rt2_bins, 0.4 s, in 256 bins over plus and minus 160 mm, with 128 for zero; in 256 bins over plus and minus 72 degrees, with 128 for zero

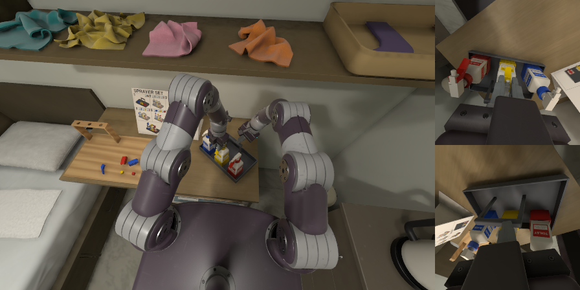R 547 -54 162, 0 40 -92, -62 -72 -31, 0. L 467 57 205, -1 1 -100, 63 77 0, 15. Base. Camera 14 8 916, 55 6 -84, 11 -99 0

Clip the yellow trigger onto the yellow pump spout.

0 128 128 129 128 128 128 254 128 128 130 128 128 128 159 128 128 128
